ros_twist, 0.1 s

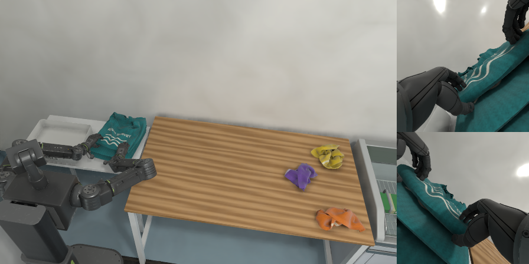R 606 -152 64, 61 4 -79, 79 5 61, 35, tips 13 15 104, 18 63 106, 4 63 105, -11 64 103, -23 67 92. L 641 14 65, 59 -17 -79, -76 22 -61, 36, tips 13 -15 104, 18 -63 105, 4 -63 105, -10 -64 102, -23 -66 92. Base. Camera -674 -778 1651, 69 8 -72, 15 -99 3

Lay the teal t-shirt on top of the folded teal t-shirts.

right_twist: {linear: {x: 0.003, y: -0.004, z: -0.004}, angular: {x: 0.00, y: 0.00, z: 0.00}}
right_gripper: {position: 0.028}
right_thumb: {thumb_x: 0.000, thumb_y: 0.013, thumb_z: 0.000}
right_index: {index_x: 0.000, index_y: -0.023, index_z: 0.000}
right_middle: {middle_x: 0.000, middle_y: -0.024, middle_z: 0.000}
right_ring: {ring_x: 0.000, ring_y: -0.022, ring_z: 0.000}
right_little: {little_x: 0.000, little_y: -0.013, little_z: 0.000}
left_twist: {linear: {x: 0.003, y: -0.004, z: -0.005}, angular: {x: 0.00, y: 0.00, z: 0.00}}
left_gripper: {position: 0.029}
left_thumb: {thumb_x: 0.000, thumb_y: -0.009, thumb_z: 0.000}
left_index: {index_x: 0.000, index_y: 0.012, index_z: 0.000}
left_middle: {middle_x: 0.000, middle_y: 0.024, middle_z: 0.000}
left_ring: {ring_x: 0.000, ring_y: 0.023, ring_z: 0.001}
left_little: {little_x: 0.000, little_y: 0.017, little_z: 0.000}
cmd_vel: {linear: {x: 0.000, y: 0.000}, angular: {z: 0.00}}
